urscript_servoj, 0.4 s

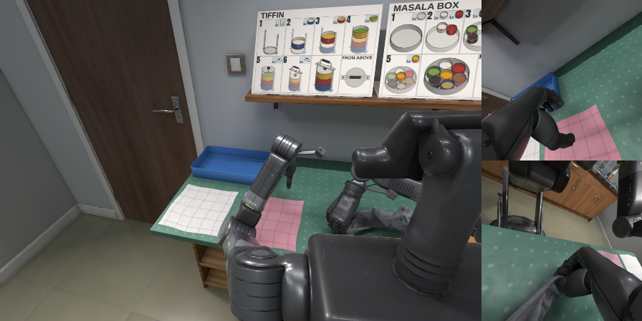R joints 76 22 -74 88 101 -89 -75, 422 -24 811, 7 -7 -100, -75 65 -10, 0, tips 14 39 124, 23 51 126, 3 47 125, -12 47 122, -28 49 110. L joints 57 18 -25 108 23 -111 31, 550 159 932, 0 0 -100, -100 0 0, 60, tips 15 -9 124, 21 -84 126, 4 -84 125, -12 -85 122, -28 -87 109. Torso joints 216. Base. Camera -196 194 1509, 82 15 -55, 14 -99 -7
servoj([1.3280, 0.3783, -1.2909, 1.5341, 1.7583, -1.5564, -1.3087]) # right
rq_move(255) # right
set_thumb([0.014, 0.039, 0.124]) # right
set_index([0.023, 0.051, 0.126]) # right
set_middle([0.003, 0.047, 0.125]) # right
set_ring([-0.012, 0.047, 0.122]) # right
set_little([-0.028, 0.049, 0.110]) # right
servoj([0.9939, 0.3139, -0.4414, 1.8817, 0.4065, -1.9352, 0.5390]) # left
rq_move(95) # left
set_thumb([0.015, -0.009, 0.124]) # left
set_index([0.021, -0.084, 0.126]) # left
set_middle([0.004, -0.084, 0.125]) # left
set_ring([-0.012, -0.085, 0.122]) # left
set_little([-0.028, -0.087, 0.109]) # left
set_torso([0.216])
set_base([0.000, 0.000, 0.0000])

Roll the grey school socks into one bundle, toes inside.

servoj([1.3275, 0.3795, -1.2907, 1.5360, 1.7587, -1.5562, -1.3075]) # right
set_thumb([0.018, 0.065, 0.113]) # right
set_index([0.019, 0.034, 0.118]) # right
set_middle([0.004, 0.041, 0.121]) # right
set_little([-0.028, 0.049, 0.109]) # right
set_index([0.021, -0.085, 0.126]) # left
set_middle([0.004, -0.084, 0.126]) # left
set_base([0.000, 0.000, 0.0001])
